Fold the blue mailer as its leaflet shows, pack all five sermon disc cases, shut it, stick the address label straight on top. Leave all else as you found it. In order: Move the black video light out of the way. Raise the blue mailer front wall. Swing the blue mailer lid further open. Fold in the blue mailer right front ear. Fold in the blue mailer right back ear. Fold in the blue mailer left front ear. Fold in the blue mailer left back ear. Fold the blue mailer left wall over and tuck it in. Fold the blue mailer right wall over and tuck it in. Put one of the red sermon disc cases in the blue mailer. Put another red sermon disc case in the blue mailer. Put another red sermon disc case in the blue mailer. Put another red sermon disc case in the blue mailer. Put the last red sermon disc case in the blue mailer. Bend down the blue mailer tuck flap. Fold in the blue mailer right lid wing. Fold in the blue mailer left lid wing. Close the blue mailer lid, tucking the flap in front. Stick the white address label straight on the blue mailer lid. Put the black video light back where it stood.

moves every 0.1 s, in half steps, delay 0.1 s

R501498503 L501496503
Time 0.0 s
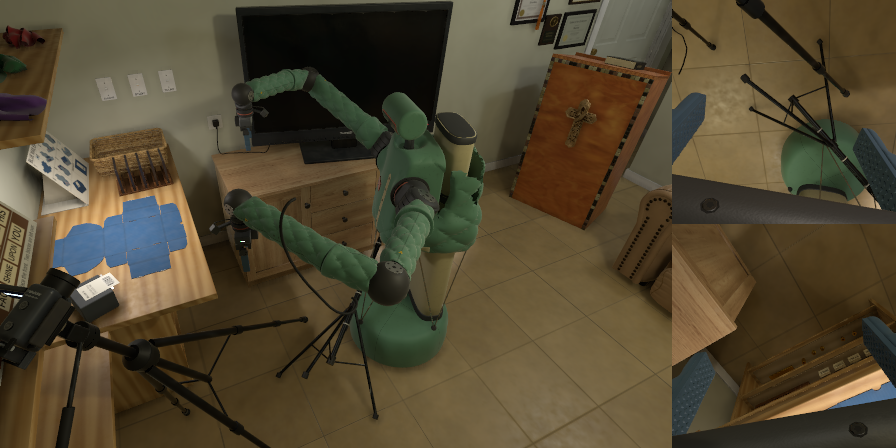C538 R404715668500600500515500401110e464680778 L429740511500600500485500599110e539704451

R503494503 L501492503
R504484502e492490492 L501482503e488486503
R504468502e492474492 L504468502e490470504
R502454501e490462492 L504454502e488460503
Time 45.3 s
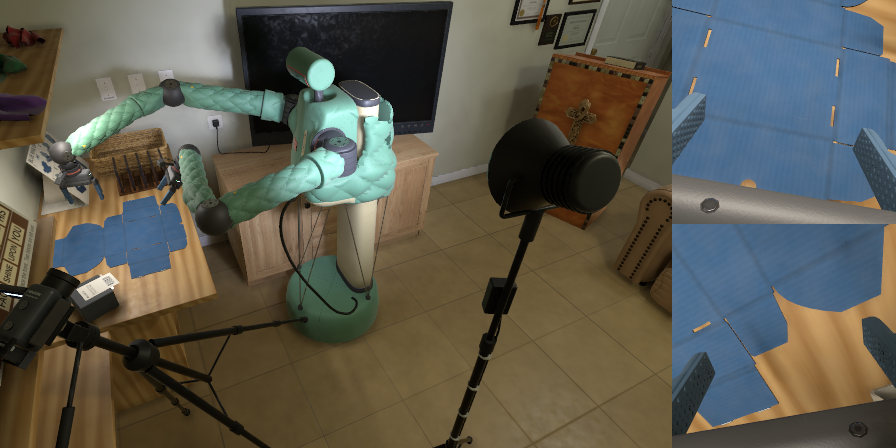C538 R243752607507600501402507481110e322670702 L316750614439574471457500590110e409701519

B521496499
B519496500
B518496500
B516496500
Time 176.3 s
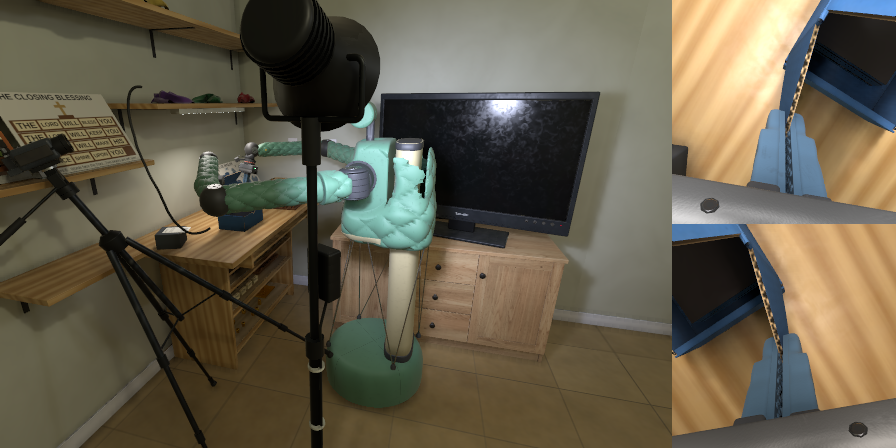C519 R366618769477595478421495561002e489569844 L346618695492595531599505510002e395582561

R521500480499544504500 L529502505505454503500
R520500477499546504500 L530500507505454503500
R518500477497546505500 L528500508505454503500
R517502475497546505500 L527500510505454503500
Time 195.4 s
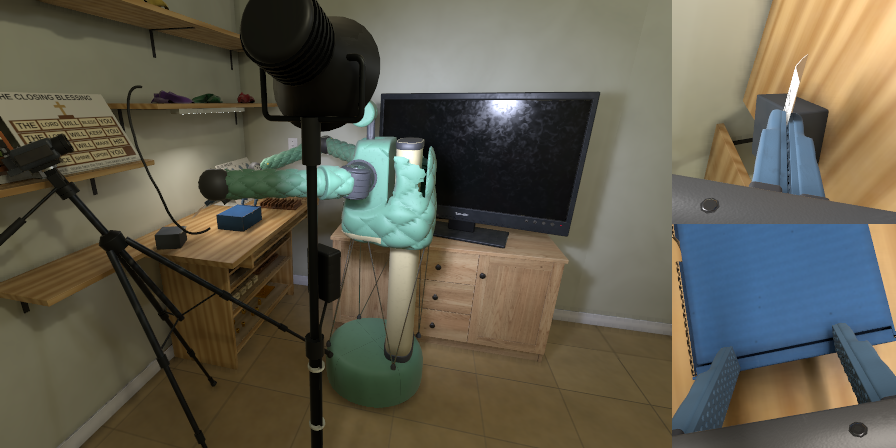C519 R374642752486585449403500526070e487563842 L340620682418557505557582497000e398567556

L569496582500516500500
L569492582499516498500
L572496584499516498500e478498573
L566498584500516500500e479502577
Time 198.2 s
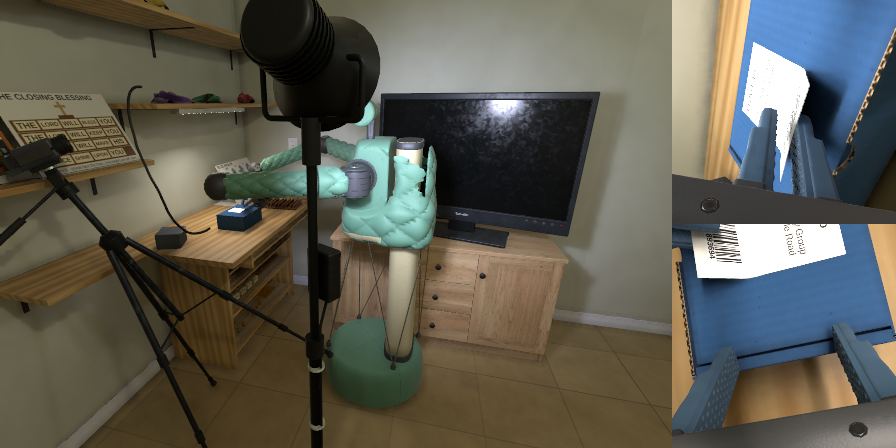C519 R374642752486585449403500526070e487563842 L375639727421557522555582485012e387578596

L536486488e499494503
L532484489499500498495
L500482500496500487500
L457480510494500477488
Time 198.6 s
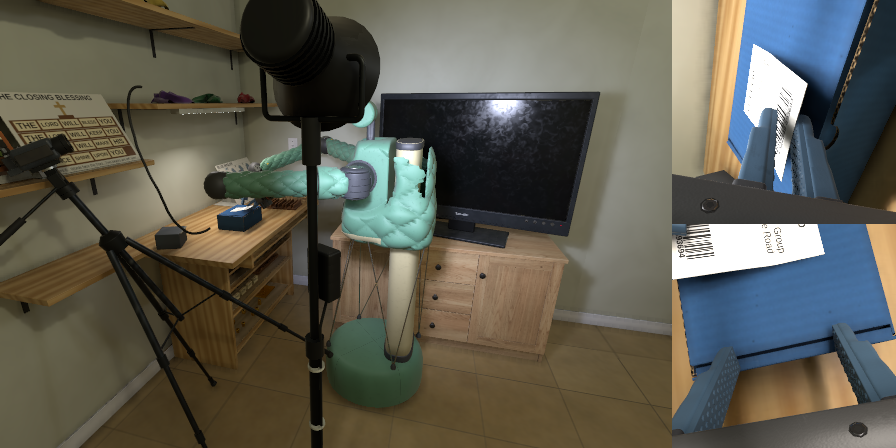C519 R374642752487585449403500525070e487564842 L381637725421557522555582485012e387577596

L430488517494500477500
L423496517496500480500e496496501
L420504520e497502511
L415510522e497512518
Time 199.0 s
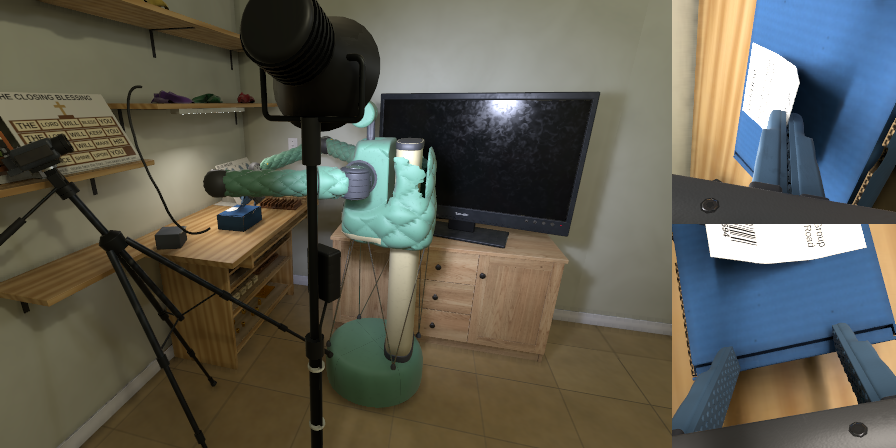C519 R374642752487585449403500526070e487564842 L370635728431570519567572482000e387574595

L426526518e498522520
L439532514e498524520
Re487516494 L464526506e499522515
L493524498
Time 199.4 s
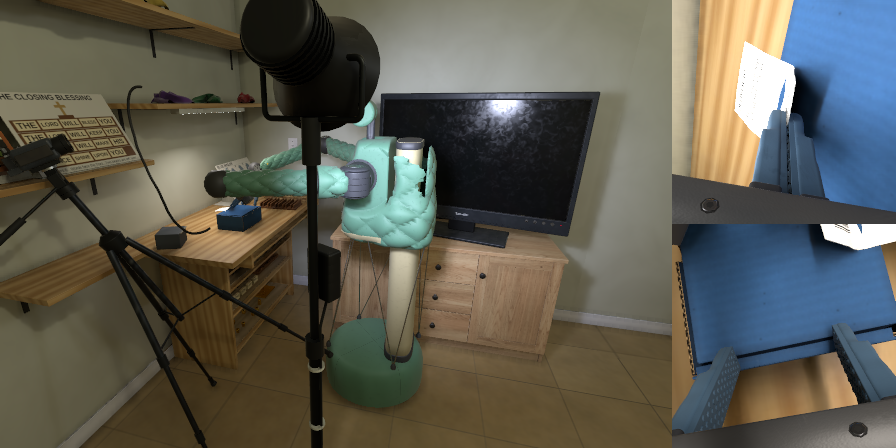C519 R374642752486585449403500526070e487564842 L354639732431570519568571482000e387576598

L528524489
L561524480
R505512496 L580524475
L586514474e501508496
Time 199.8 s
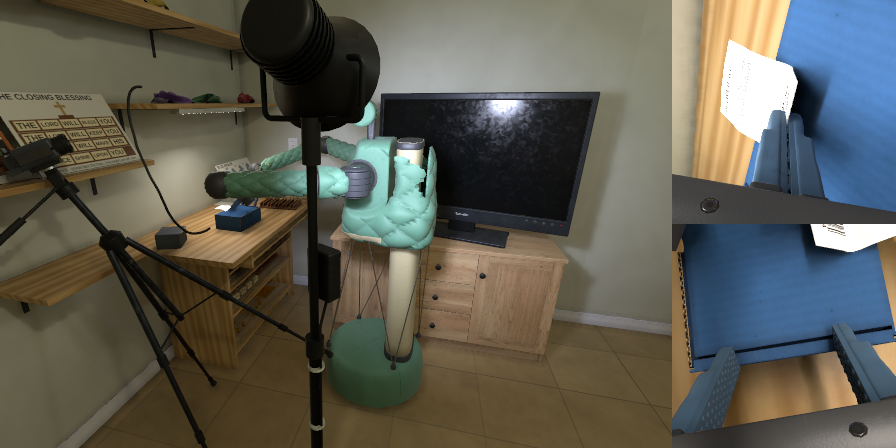C519 R373642752485585449403498526069e487564842 L358641731430569519566573483000e387578597

L589508475
L587504477
L564484483
L539464489
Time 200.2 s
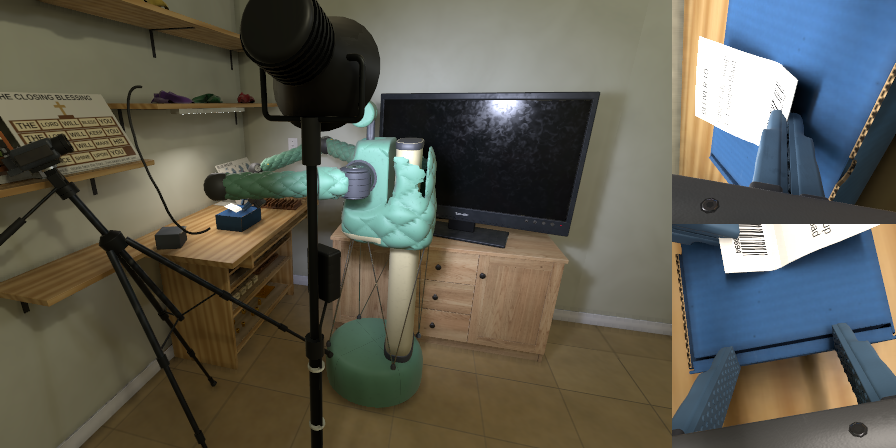C519 R374642752485585449403499526070e487564843 L374642727430569519567573482000e387578595

L517468494
L507484496
hold
hold
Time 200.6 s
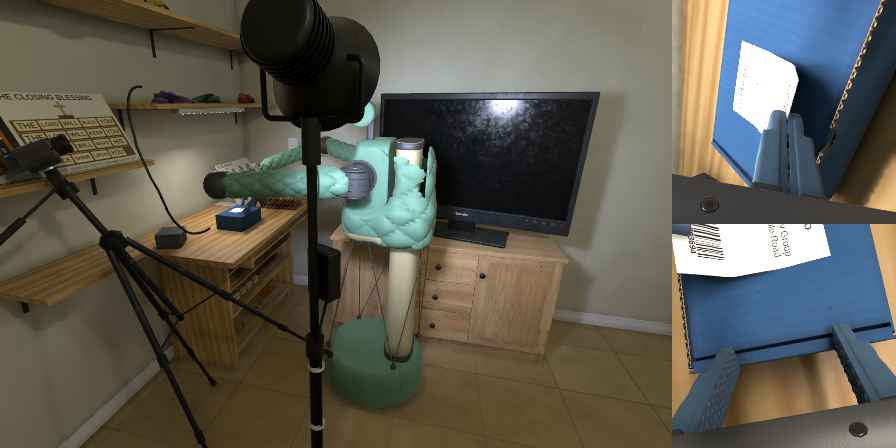C519 R374642752485585449403499526070e487564843 L379637725431570519568571482000e387576595

hold
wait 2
L501498496
hold
hold
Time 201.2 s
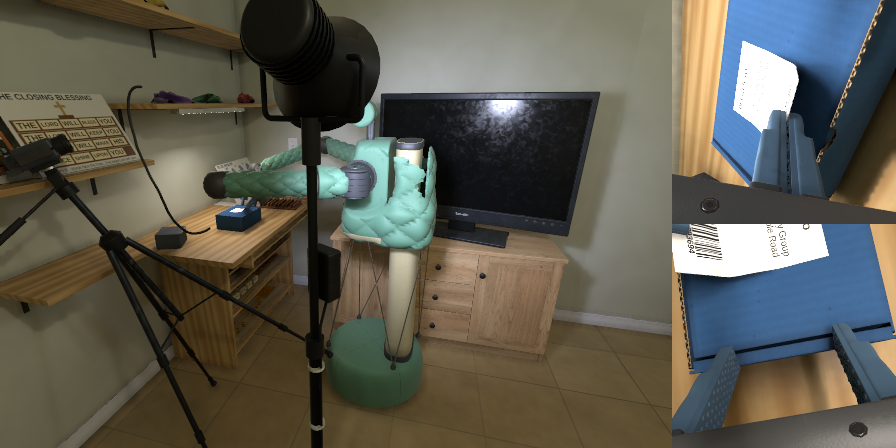C519 R374642752485585449403499526070e487564843 L379637725432570519568571482000e387576594

L494478496500502506500e500488500
L488458496503504514500e501476497
L482446496504502518500
L480450498506500517500
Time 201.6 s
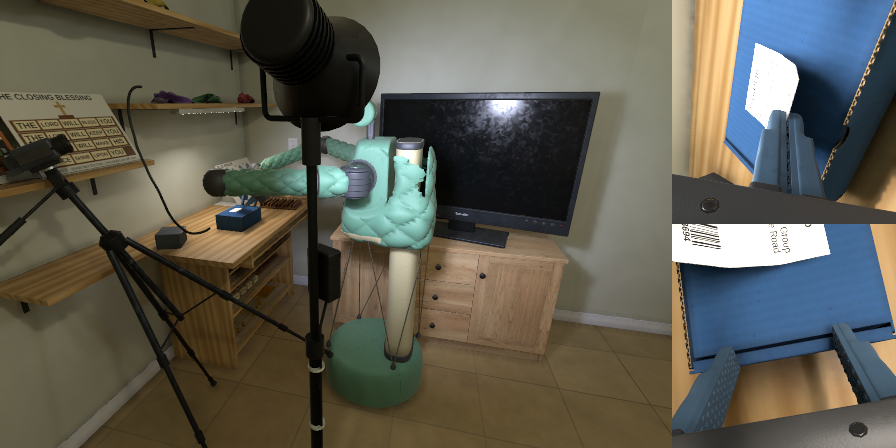C519 R374642752485585449403499526070e487564843 L378633725429567521564574481000e387572593

L477452501505500515500
L476458504504500511500
L476472504
L477484506
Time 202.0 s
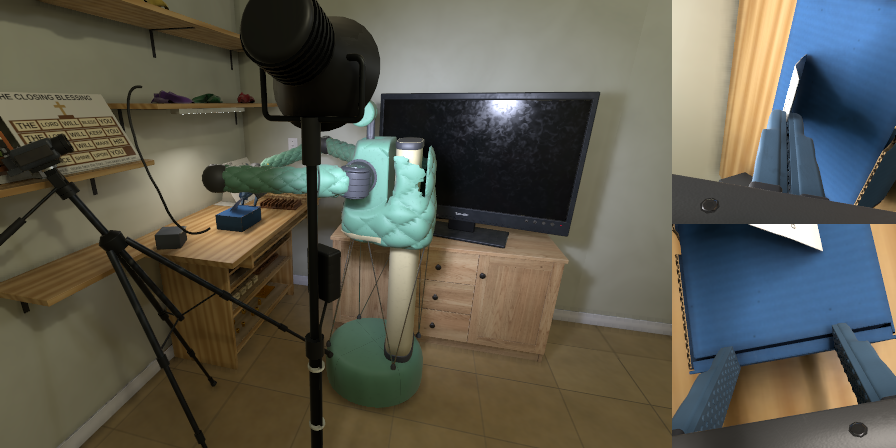C519 R374642752485585449403499526070e487564843 L373623726422559523556581484000e388569592

L482496504501500502500
L486502503
hold
hold
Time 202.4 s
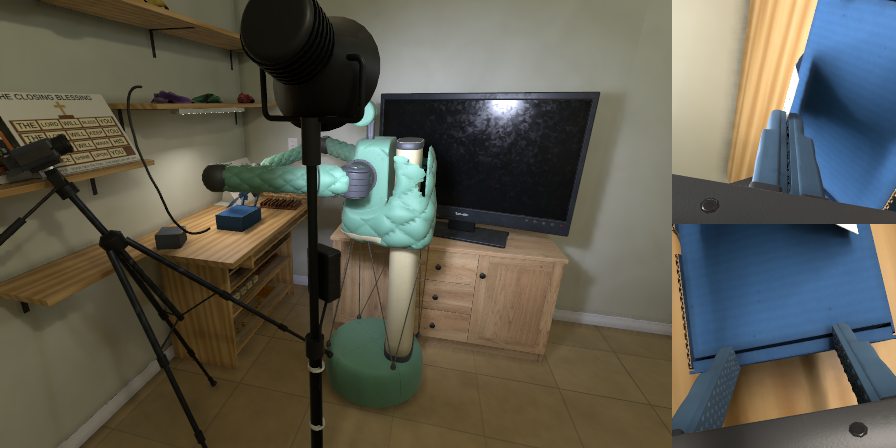C519 R374642752485585449403499526070e487564843 L369622727421557523555582484000e388569593

L501498497
hold
L501500497
L502508499500502500500e499504504
L504518501500504500500
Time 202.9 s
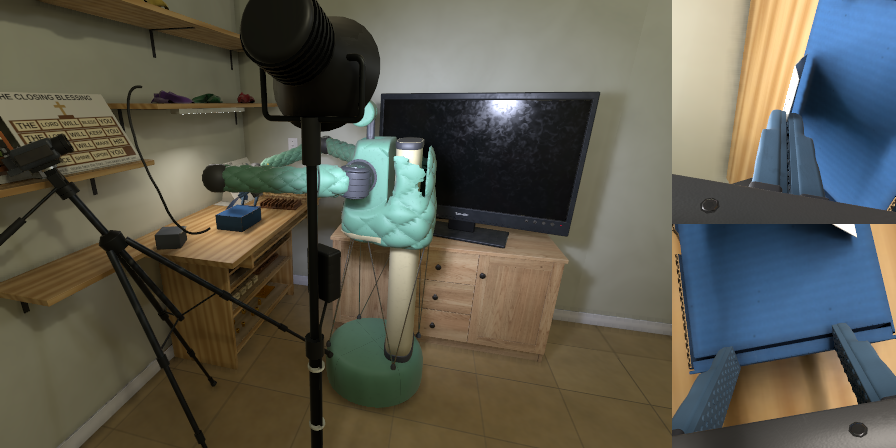C519 R374642752485585449403499526070e487564843 L368623727421557523555582484000e388569593

L504518501
L506518498
L511522494
L518528492
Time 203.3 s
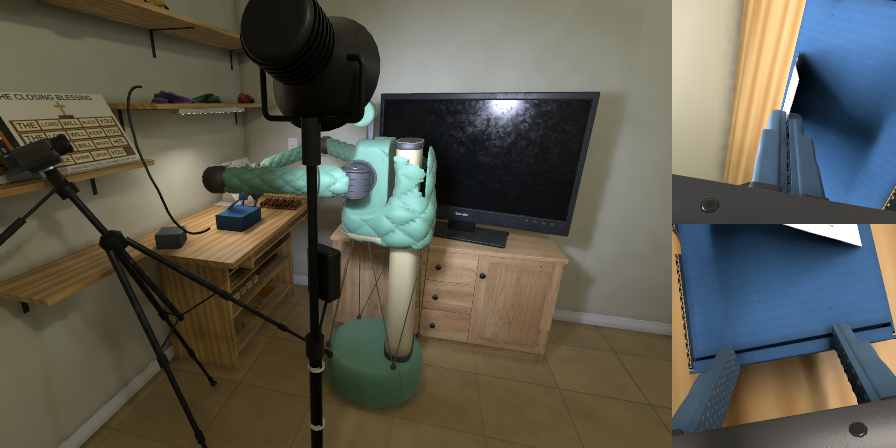C519 R374642752485585449403499526070e487564843 L369627727422557524555582483000e388570593

L520532491
L519536494
L519540494e496524508
L516534492e499522504
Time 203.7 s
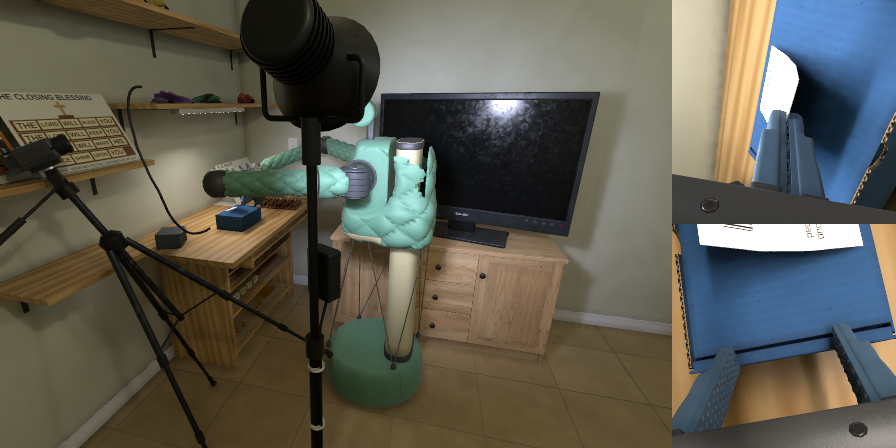C519 R374642752485585449403499526070e487564843 L373634726422557524555582483000e387575593

L511520494
hold
L505498496499500498500
hold
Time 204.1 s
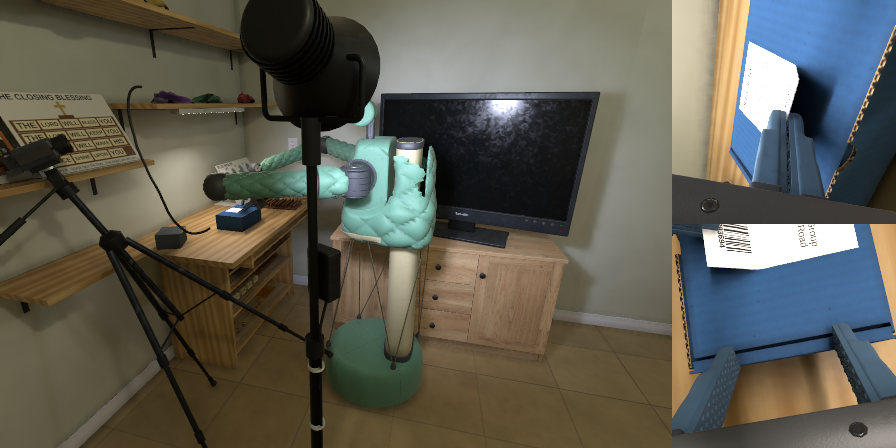C519 R374642752485585449403499526070e487563843 L374639726421557524554582483000e387578594

hold
hold
L503498497499500498514
hold
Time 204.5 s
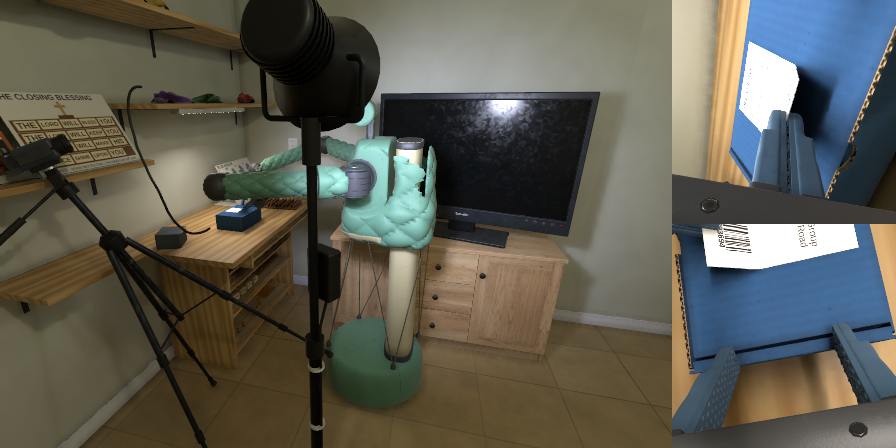C519 R374642752485585449403499526070e487563843 L374639726422557524555582483000e387578593

L503498497
L501498497500500500500
hold
hold
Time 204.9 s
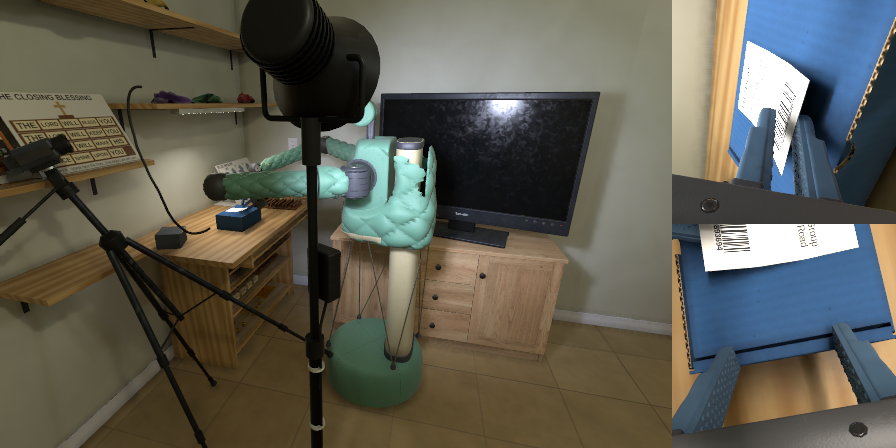C519 R374642752485585449403499526070e487564843 L374639725422558524555582483014e387578593

L513494496
L527490491
L536486488
L535484486
L526488489
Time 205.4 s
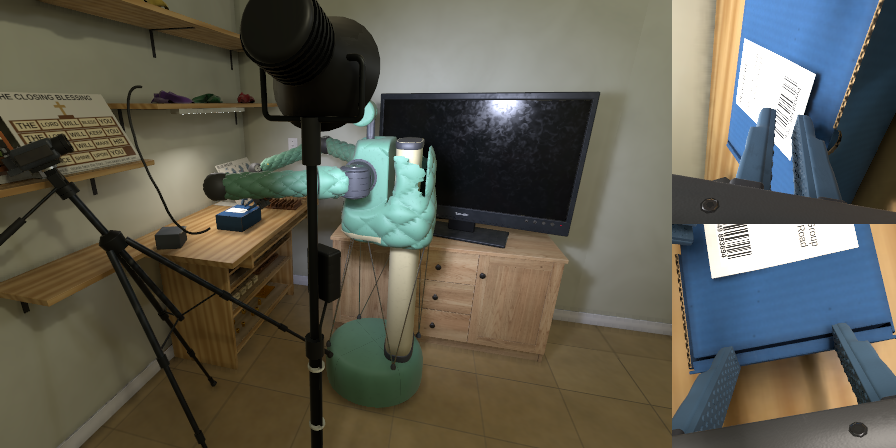C519 R374642752485585449403499526070e487564843 L379638724422558524555582483014e387577593

hold
hold
hold
L469492508496498489493e499490503
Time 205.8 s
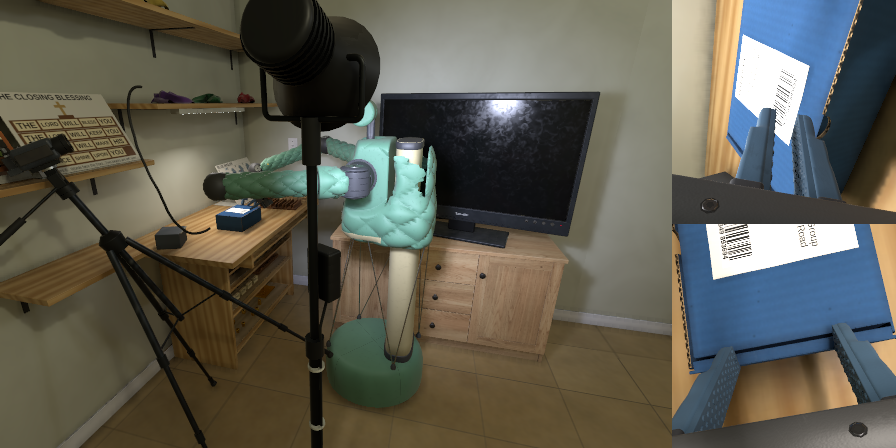C519 R374642752485585449403499526070e487564843 L382637723422558524555582483014e387577593

Re485512492 L436488517494498477486e499482504
L416486521494496477500e500484506
Re485516492 L420496520496498482500e498498513
L419502523497500491500e498506520
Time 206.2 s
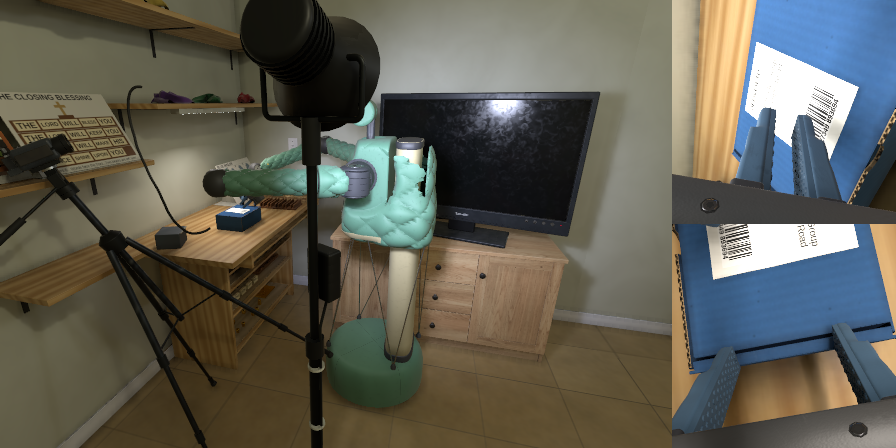C519 R374642752485585449403499526070e487564843 L369635727430569520566573481014e387574593

L418510521e497516518
L426524518e497522522
L440530516e498524520
L469526508
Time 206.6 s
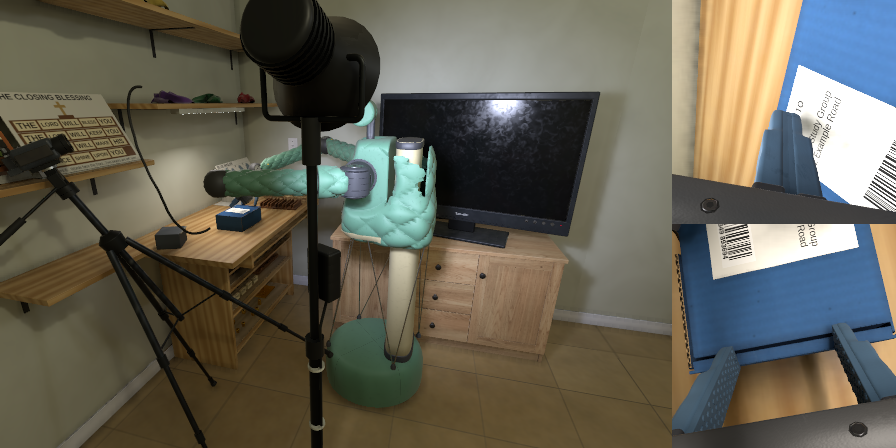C519 R374642752485585449403499526070e487564843 L353639732432571519568570480000e387575596

L497514499
L536506488
L566508478
L586508474e501512491
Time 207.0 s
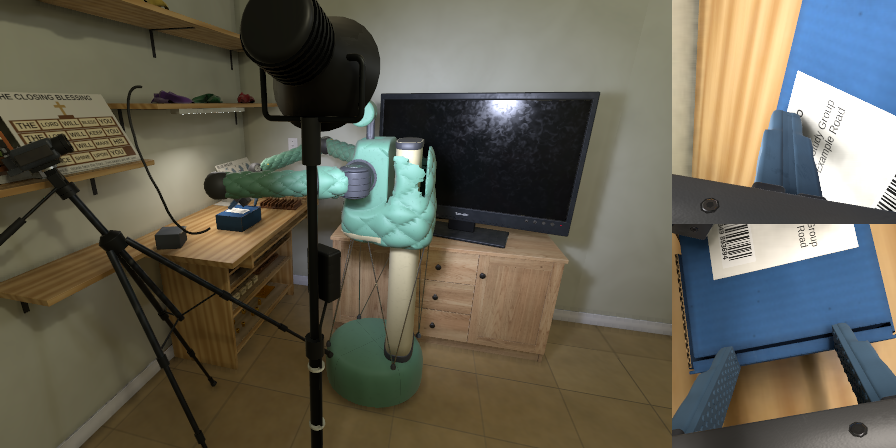C519 R374642752485585449403499526070e487564843 L354641731432570520567571480000e387577597

Re482504489 L588508473e503508495
L589508475e501506496
L587504477
L564484483
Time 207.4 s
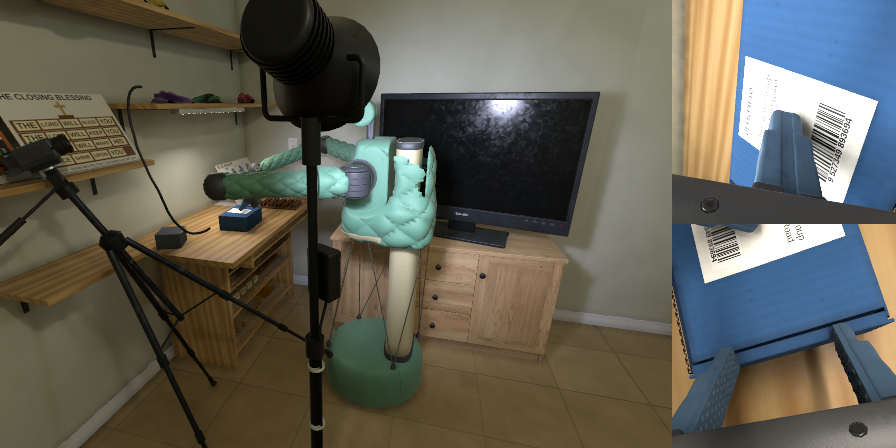C519 R374642752487585449403501525070e487563842 L370642726431569520567572481000e387577594

L539466491
L515466495
hold
hold
